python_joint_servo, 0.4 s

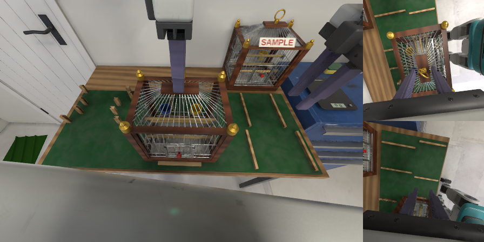R joints 137 53 -121 111 -62 89 133, 399 -257 1103, 0 0 -100, -99 -12 0, 34. L joints 125 20 -99 98 -57 90 -12, 391 44 1138, 0 -1 -100, -100 -7 0, 48. Torso joints 392. Base. Head 7 57. Camera 139 9 1348, 54 7 -84, 12 -99 0
right.servo_j([2.396, 0.920, -2.114, 1.936, -1.080, 1.551, 2.330])
right.gripper.move(0.034)
left.servo_j([2.183, 0.357, -1.722, 1.702, -0.995, 1.567, -0.202])
left.gripper.move(0.048)
torso.move(0.392)
base.move(0.000, 0.000, 0.000)
head.move(0.122, 0.998)

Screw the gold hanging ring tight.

right.servo_j([2.393, 0.919, -2.115, 1.935, -1.081, 1.549, 2.329])
left.servo_j([2.257, 0.341, -1.813, 1.701, -0.934, 1.507, 0.318])
left.gripper.move(0.000)
head.move(0.120, 0.998)
